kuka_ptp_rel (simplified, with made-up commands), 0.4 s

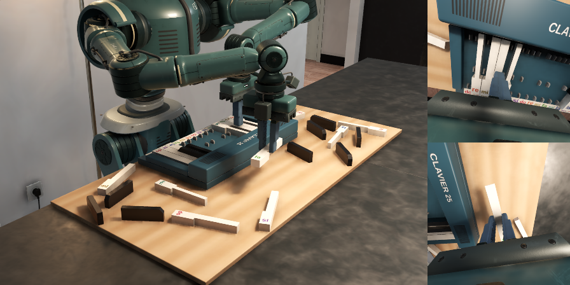R joints 84 33 -77 78 -97 98 -55, 549 -189 107, 0 -1 -100, 99 16 0, 15. L joints 99 12 -104 111 -85 77 -84, 339 -13 66, 0 1 -100, -1 -100 -1, 0. Torso joints 437. Base. Camera 1138 -1120 587, -57 72 -40, 78 62 -1

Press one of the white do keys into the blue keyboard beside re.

R: PTP_REL {A1 -2.76, A2 6.86, A3 1.74, A4 17.33, A5 1.11, A6 1.26, A7 37.94}
R: GRIP(0.0)
L: PTP_REL {A1 3.42, A2 4.85, A3 0.79, A4 2.53, A5 3.34, A6 0.94, A7 6.89}
SET_torso({t1 1.5})
